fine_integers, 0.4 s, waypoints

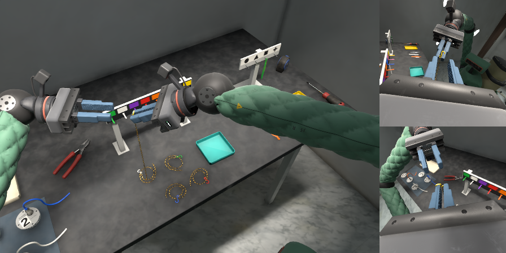R 319 448 348, -13 87 -48, 99 15 0, 7. L 294 512 369, 31 -95 -9, -95 -32 4, 26. Camera -78 190 845, 62 19 -76, 29 -96 0
31869,44766,34836,-14296,-16615,-8453,718,29406,51172,36851,15310,-10558,13612,2642

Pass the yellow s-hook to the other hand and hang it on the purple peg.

36738,46995,34801,-16768,-15308,-9594,473,30639,56881,36642,19151,-10223,13045,2642
